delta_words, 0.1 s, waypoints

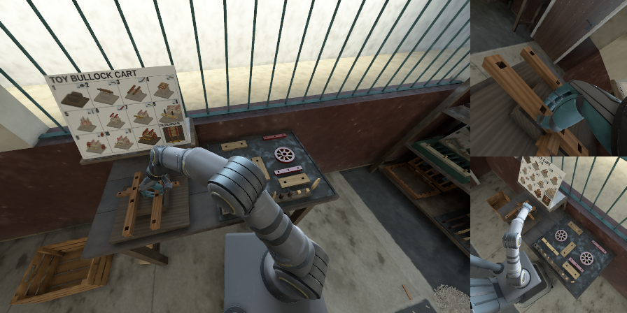R -311 572 291, 7 100 3, -97 8 -25, 19, tips 12 24 104, 17 55 105, 3 56 105. Base. Camera 1447, 0 76 65, 100 0 0

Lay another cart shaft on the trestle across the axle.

R right 2 down 2 away 1 tipnear 1 tipleft 5 close 15t500511497i500492498m500496499 B500499500
